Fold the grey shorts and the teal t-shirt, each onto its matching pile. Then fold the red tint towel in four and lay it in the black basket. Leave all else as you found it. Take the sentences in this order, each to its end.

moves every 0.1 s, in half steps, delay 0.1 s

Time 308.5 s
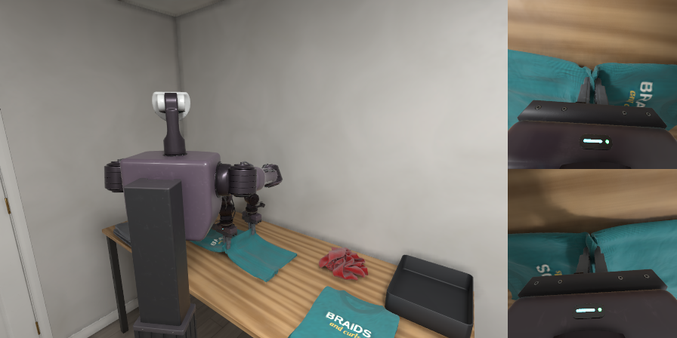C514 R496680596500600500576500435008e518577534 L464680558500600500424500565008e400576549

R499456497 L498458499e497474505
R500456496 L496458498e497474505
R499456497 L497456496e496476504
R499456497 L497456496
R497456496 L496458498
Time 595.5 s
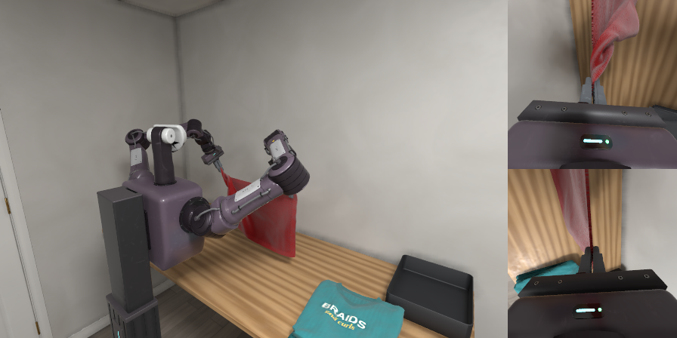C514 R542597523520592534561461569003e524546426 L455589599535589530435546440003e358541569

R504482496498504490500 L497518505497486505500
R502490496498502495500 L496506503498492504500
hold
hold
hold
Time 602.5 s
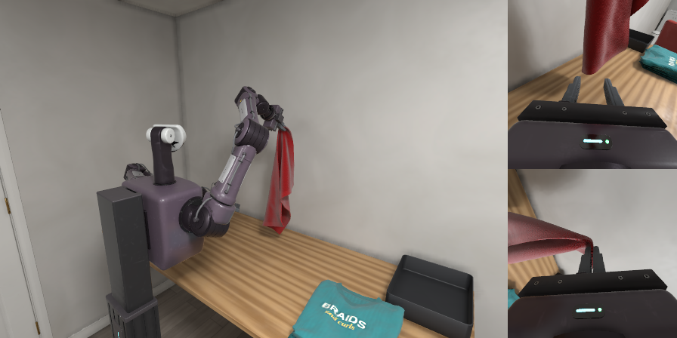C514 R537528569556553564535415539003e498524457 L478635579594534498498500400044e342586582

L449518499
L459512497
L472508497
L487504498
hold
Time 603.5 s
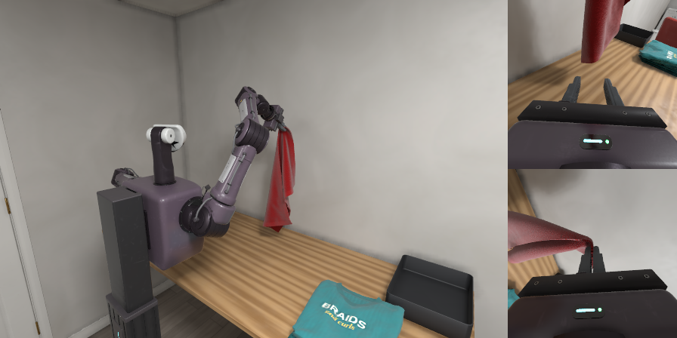C514 R537528569556553564535415539003e498524457 L467639580594534498498500400044e330590573

L503498495
hold
hold
L499498497
hold
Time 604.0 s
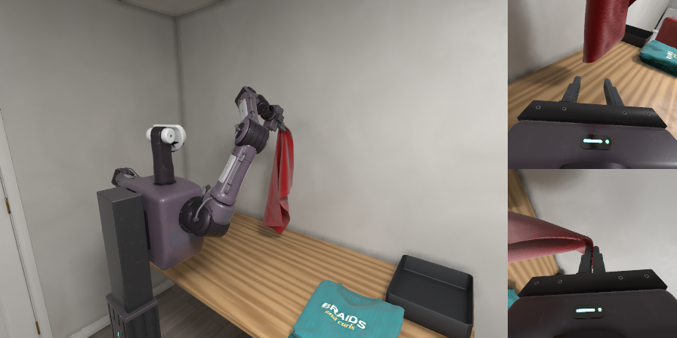C514 R537528569556553564535415539003e498524457 L467639579594534498498500400044e330590573

hold
hold
hold
hold
hold
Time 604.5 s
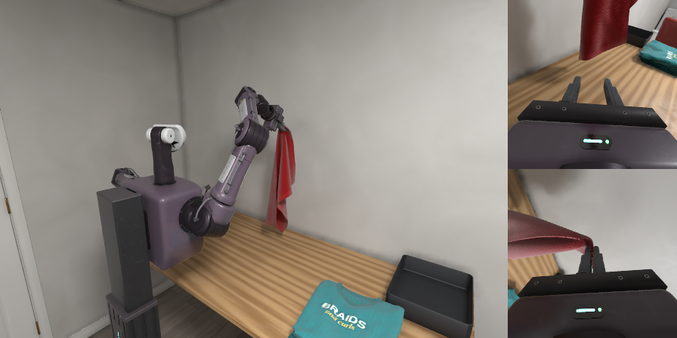C514 R537528569556553564535415539003e498524457 L467639579594534498498500400044e330590573

hold
hold
hold
hold
hold
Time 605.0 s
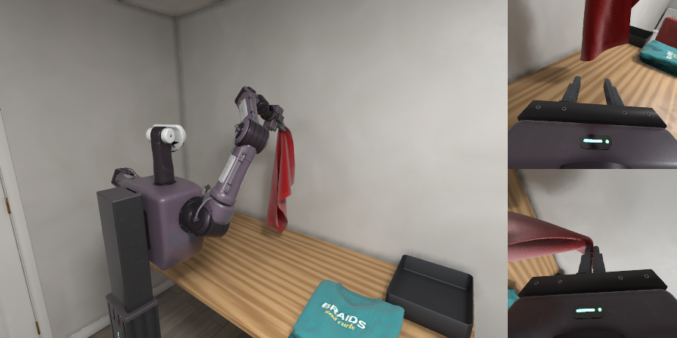C514 R537528569556553564535415539003e498524457 L467639579594534498498500400044e330590573

hold
hold
hold
hold
hold
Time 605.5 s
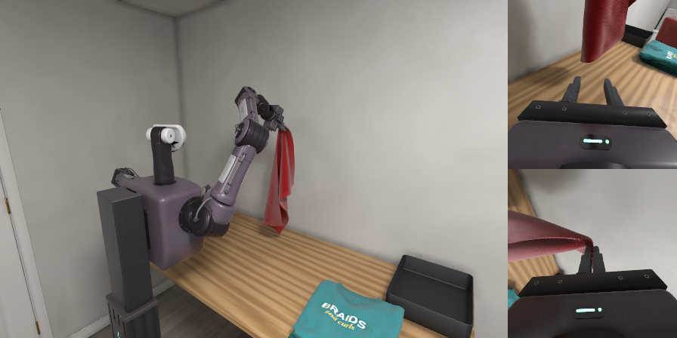C514 R537528569556553564535415539003e498524457 L467639579594534498498500400044e330590573

hold
hold
hold
hold
hold
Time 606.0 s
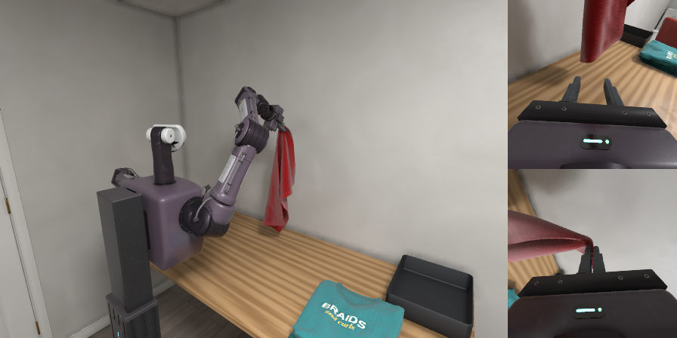C514 R537528569556553564535415539003e498524457 L467639579594534498498500400044e330590573

hold
hold
hold
hold
hold
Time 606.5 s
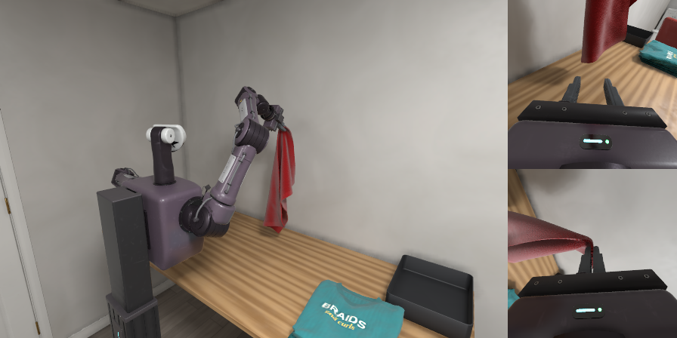C514 R537528569556553564535415539003e498524457 L467639579594534498498500400044e330590573

hold
hold
hold
hold
hold
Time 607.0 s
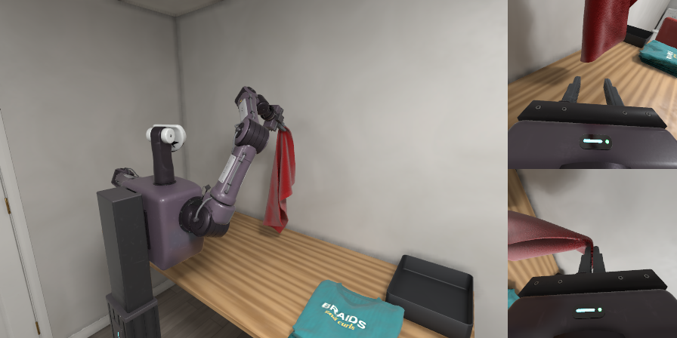C514 R537528569556553564535415539003e498524457 L467639579594534498498500400044e330590573

hold
hold
hold
hold
hold
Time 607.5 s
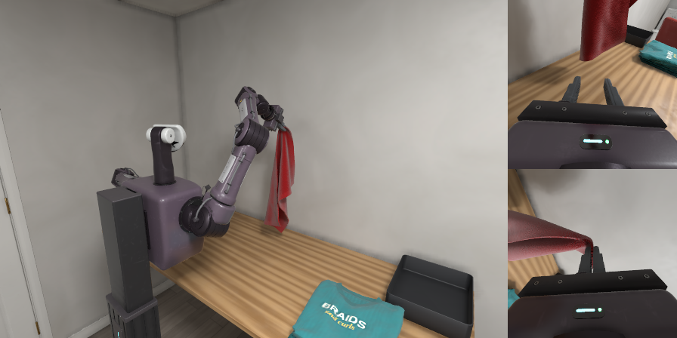C514 R537528569556553564535415539003e498524457 L467639579594534498498500400044e330590573

hold
hold
hold
hold
hold
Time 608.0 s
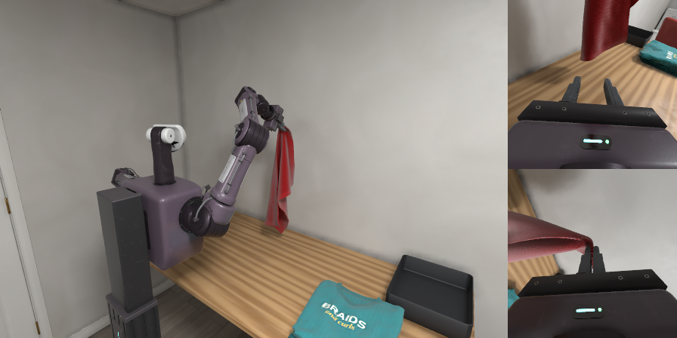C514 R537528569556553564535415539003e498524457 L467639579594534498498500400044e330590573

hold
hold
hold
hold
hold
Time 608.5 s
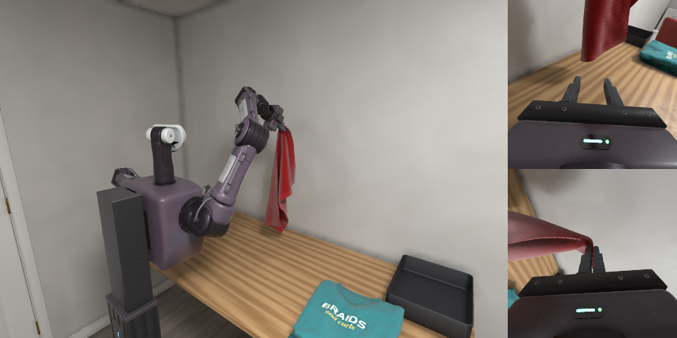C514 R537528569556553564535415539003e498524457 L467639579594534498498500400044e330590573

hold
hold
hold
hold
hold
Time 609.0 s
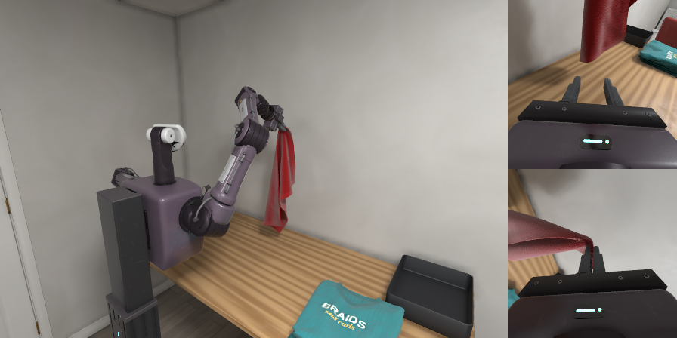C514 R537528569556553564535415539003e498524457 L467639579594534498498500400044e330590573

hold
hold
hold
hold
hold
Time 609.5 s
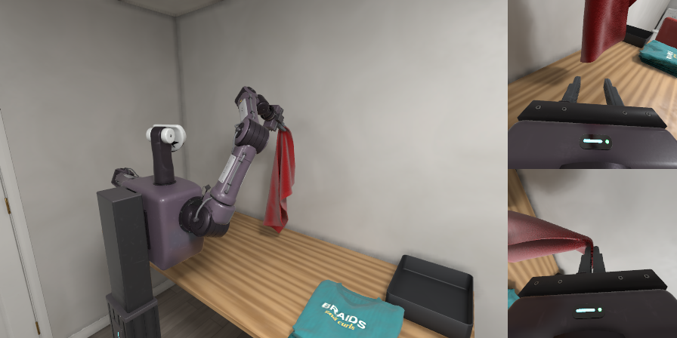C514 R537528569556553564535415539003e498524457 L467639579594534498498500400044e330590573

hold
hold
hold
hold
hold
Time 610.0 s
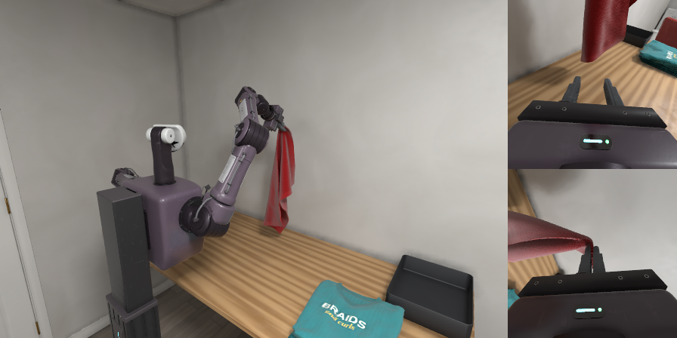C514 R537528569556553564535415539003e498524457 L467639579594534498498500400044e330590573

hold
hold
hold
hold
hold
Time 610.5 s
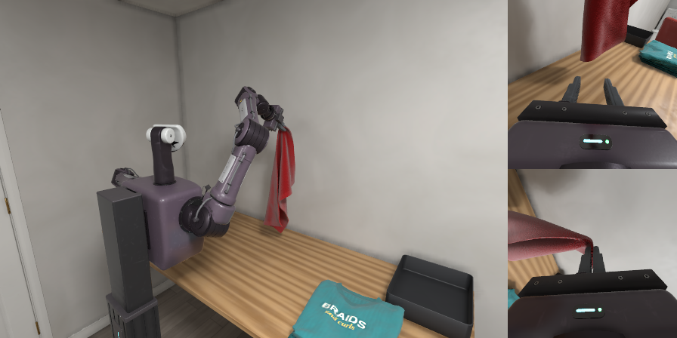C514 R537528569556553564535415539003e498524457 L467639579594534498498500400044e330590573

hold
hold
hold
hold
hold
R498498495503504504500
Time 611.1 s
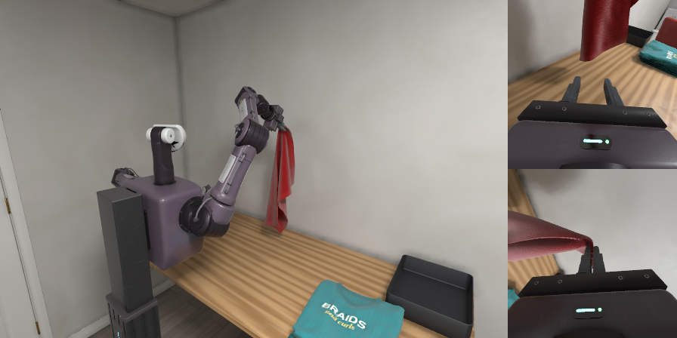C514 R537528569556553564535415539003e498524457 L467639579594534498498500400044e330590573

R499500493503506508500
R498500490505508512500
R498500490508512515500
R499500488509514518500
R496500489509514518500
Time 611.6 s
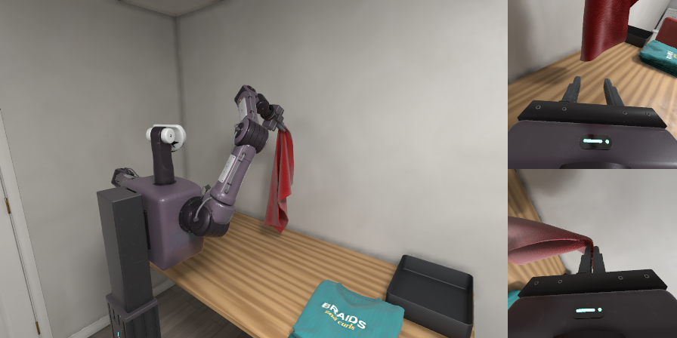C514 R536528568555555562545417534003e498524458 L467639579594534498498500400044e330590573

R496500489509514518500
R496500489507514517500
R496500489507512517500
R496500489509512518500e488496505
R497500487509514518500e483494503
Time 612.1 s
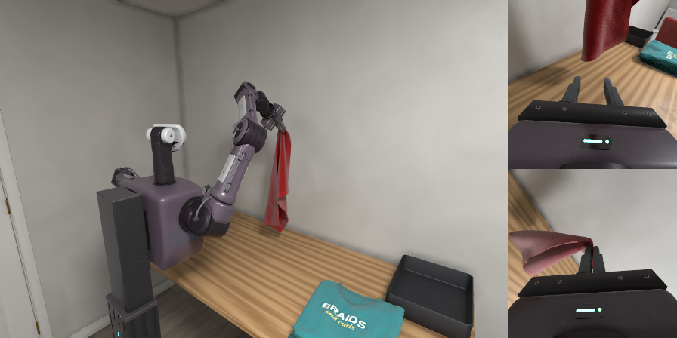C514 R535529566553560559562424521003e497524460 L467639579594534498498500400044e330590573

R497498487507514517500e489496508
R496500489507514517500e494500513
R498502490507516517500e490500511
R498502490507516517500e487498509
R496500489507514517500e489498508
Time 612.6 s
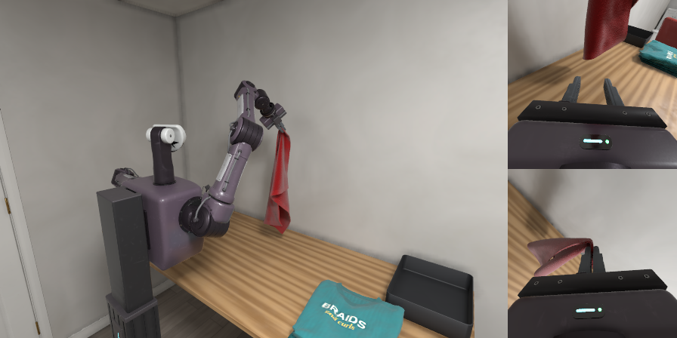C514 R535530564551565557576435507003e493522461 L467639579594534498498500400044e330590573

R496500487507514517500e489498508
R497500487508516515500e487498507
R498500490508516515500e490500511
R496500489507516517500
R496500489507516517500
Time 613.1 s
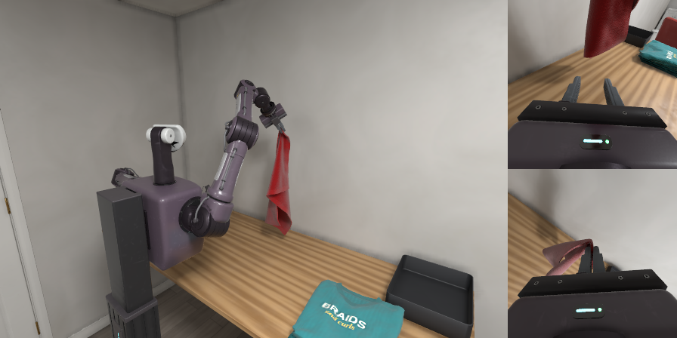C514 R534530562548569554585447491003e490521462 L467639579594534498498500400044e330590573

R498500490508516515500e489498508
R499502488506516514500e487498509
R496500487506516514500e487500512
R496500489507516517500e487500513
R498500490507516517500e487500516
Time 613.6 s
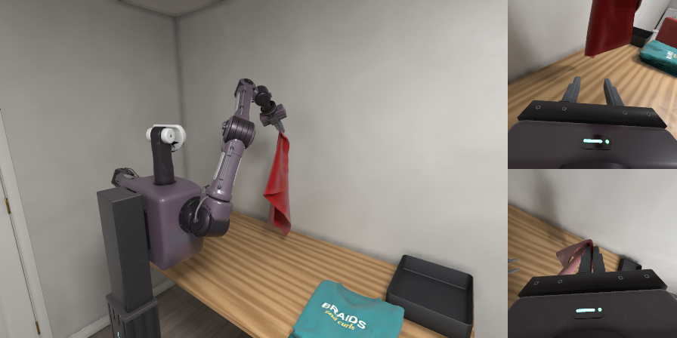C514 R533530560546573551589461475003e487521464 L467639579594534498498500400044e330590573

R496500489506516514500e488500514
R496500489506518514500e487500512
R496500489506518514500e487500513
R496500489506516514500e487500512
R497500487506516514500e493502510
